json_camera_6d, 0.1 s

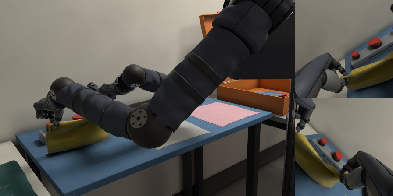R -159 49 1083, -16 84 52, -71 -46 53, 0, tips 14 39 123, 17 55 125, 6 45 63, -10 43 56, -22 42 51. L -310 88 979, -15 84 52, 62 49 -61, 0, tips 14 -39 123, 17 -53 124, 7 -45 63, -10 -43 56, -22 -41 51. Base. Camera 441, -6 -96 -26
{"right": {"position": [-0.159, 0.049, 1.083], "rotation": [-0.684, 0.288, -0.670, -0.712, -0.464, 0.527], "gripper": 0.000, "thumb": [0.014, 0.039, 0.123], "index": [0.017, 0.055, 0.125], "middle": [0.006, 0.045, 0.063], "ring": [-0.010, 0.043, 0.056], "little": [-0.022, 0.042, 0.051]}, "left": {"position": [-0.310, 0.088, 0.979], "rotation": [0.767, -0.232, 0.599, 0.623, 0.492, -0.608], "gripper": 0.000, "thumb": [0.014, -0.039, 0.123], "index": [0.017, -0.053, 0.124], "middle": [0.007, -0.045, 0.063], "ring": [-0.010, -0.043, 0.056], "little": [-0.022, -0.041, 0.051]}, "base": [0.000, 0.000, 0.000]}

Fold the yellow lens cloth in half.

{"right": {"position": [-0.145, 0.067, 1.071], "rotation": [-0.685, 0.289, -0.669, -0.711, -0.464, 0.528], "gripper": 0.000, "thumb": [0.017, 0.053, 0.118], "index": [0.019, 0.042, 0.119], "middle": [0.006, 0.045, 0.063], "ring": [-0.011, 0.043, 0.056], "little": [-0.021, 0.041, 0.051]}, "left": {"position": [-0.297, 0.105, 0.968], "rotation": [0.767, -0.234, 0.597, 0.623, 0.491, -0.609], "gripper": 0.000, "thumb": [0.016, -0.052, 0.118], "index": [0.019, -0.041, 0.119], "middle": [0.007, -0.045, 0.063], "ring": [-0.011, -0.043, 0.056], "little": [-0.021, -0.041, 0.051]}, "base": [0.000, 0.000, 0.000]}
